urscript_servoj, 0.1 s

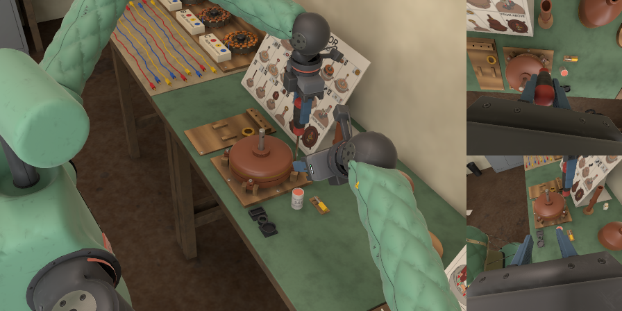R joints 108 61 -89 128 -53 51 -27, 576 -97 244, 2 77 -64, 100 -2 0, 46. L joints 130 35 -116 111 120 -79 55, 677 88 211, 0 1 -100, -18 -98 -1, 29. Torso joints 444. Camera 59 -757 963, 35 68 -65, 89 -46 -1
servoj([1.8831, 1.0700, -1.5508, 2.2382, -0.9222, 0.8949, -0.4630]) # right
rq_move(147) # right
servoj([2.2706, 0.6088, -2.0186, 1.9342, 2.0891, -1.3847, 0.9654]) # left
rq_move(188) # left
set_torso([0.444])

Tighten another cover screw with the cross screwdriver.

servoj([1.8841, 1.0701, -1.5495, 2.2370, -0.9198, 0.8966, -0.4634]) # right
servoj([2.2031, 0.6338, -1.9410, 1.9418, 2.0351, -1.4236, 0.4499]) # left
rq_move(255) # left
set_torso([0.443])
